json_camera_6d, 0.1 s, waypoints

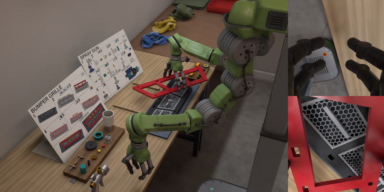R 174 -83 2035, 1 81 59, 48 51 -71, 126, tips 18 -79 144, 18 77 145, -18 77 145, -18 -78 144. L -21 308 1450, 0 82 58, -76 -37 53, 29, tips 18 23 146, 18 -23 146, -18 -23 146, -18 23 146. Base. Camera 1209, 0 -81 -58
{"right": {"position": [0.174, -0.083, 2.035], "rotation": [0.875, -0.290, 0.387, 0.483, 0.509, -0.713], "gripper": 0.126, "thumb": [0.018, -0.079, 0.144], "index": [0.018, 0.077, 0.145], "middle": [-0.018, 0.077, 0.145], "ring": [-0.018, -0.078, 0.144]}, "left": {"position": [-0.021, 0.308, 1.450], "rotation": [-0.649, 0.443, -0.618, -0.760, -0.374, 0.531], "gripper": 0.029, "thumb": [0.018, 0.023, 0.146], "index": [0.018, -0.023, 0.146], "middle": [-0.018, -0.023, 0.146], "ring": [-0.018, 0.023, 0.146]}, "base": [0.000, 0.000, 0.000]}

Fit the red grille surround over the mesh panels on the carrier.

{"right": {"position": [0.160, -0.051, 1.992], "rotation": [0.701, -0.423, 0.574, 0.713, 0.404, -0.573], "gripper": 0.125, "thumb": [0.018, -0.052, 0.150], "index": [0.018, 0.032, 0.151], "middle": [-0.018, 0.029, 0.152], "ring": [-0.018, -0.029, 0.151]}, "left": {"position": [-0.020, 0.308, 1.450], "rotation": [-0.650, 0.447, -0.614, -0.759, -0.375, 0.531], "gripper": 0.030, "thumb": [0.018, 0.023, 0.146], "index": [0.018, -0.024, 0.146], "middle": [-0.018, -0.025, 0.146], "ring": [-0.018, 0.024, 0.146]}, "base": [0.000, 0.000, 0.000]}
